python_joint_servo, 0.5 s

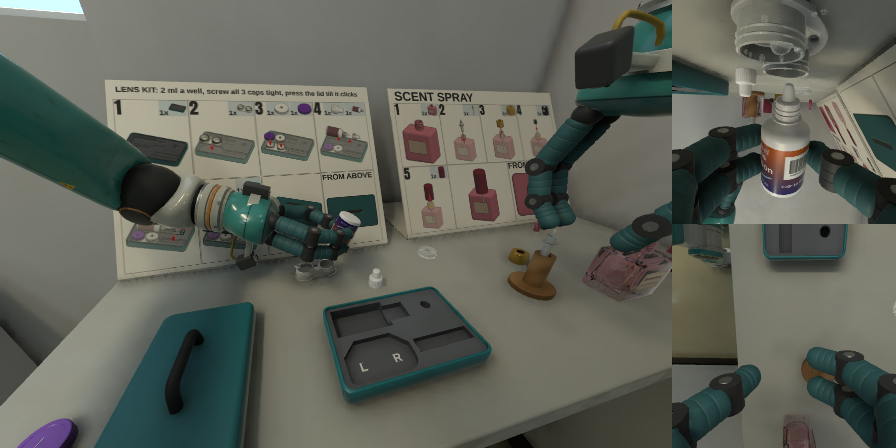R joints 102 100 -87 142 96 -75 60, 313 -289 131, -1 0 -100, 100 6 -1, 32, tips 0 -25 145, 12 24 147, -12 24 147. L joints 108 35 -127 83 -127 -46 121, 467 -95 66, -13 -95 -27, 99 -14 0, 26, tips 0 22 145, 12 -21 146, -12 -21 146. Torso joints 445. Base. Head -14 26. Camera 194 -23 216, 87 -22 -44, -25 -97 0
right.servo_j([1.786, 1.743, -1.518, 2.474, 1.684, -1.310, 1.045])
right.gripper.move(0.032)
right.move_thumb(0.000, -0.025, 0.145)
right.move_index(0.012, 0.024, 0.147)
right.move_middle(-0.012, 0.024, 0.147)
left.servo_j([1.877, 0.604, -2.221, 1.446, -2.215, -0.802, 2.118])
left.gripper.move(0.026)
left.move_thumb(0.000, 0.022, 0.145)
left.move_index(0.012, -0.021, 0.146)
left.move_middle(-0.012, -0.021, 0.146)
torso.move(0.445)
base.move(0.000, 0.000, 0.000)
head.move(-0.249, 0.450)

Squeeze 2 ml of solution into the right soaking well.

right.move_thumb(0.000, -0.026, 0.146)
left.gripper.move(0.011)
left.move_thumb(0.000, 0.010, 0.141)
left.move_index(0.012, -0.010, 0.142)
left.move_middle(-0.012, -0.013, 0.144)
head.move(-0.249, 0.448)
